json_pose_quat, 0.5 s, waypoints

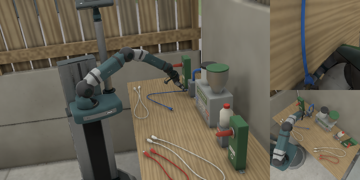R -22 736 873, 53 49 -69, -85 30 -43, 2, tips 19 35 123, 16 59 125, 7 45 62. Base. Camera 1623 -213 1780, -86 29 -42, 37 92 -11
{"arm": {"position": [-0.022, 0.736, 0.873], "rotation": [0.393, -0.589, 0.705, 0.023], "gripper": 0.002, "thumb": [0.019, 0.035, 0.123], "index": [0.016, 0.059, 0.125], "middle": [0.007, 0.045, 0.062]}, "base": [0.000, 0.000, 0.000]}

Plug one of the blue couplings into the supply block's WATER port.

{"arm": {"position": [-0.019, 0.737, 0.880], "rotation": [0.395, -0.588, 0.705, 0.022], "gripper": 0.000, "thumb": [0.016, 0.064, 0.109], "index": [0.022, 0.027, 0.109]}}
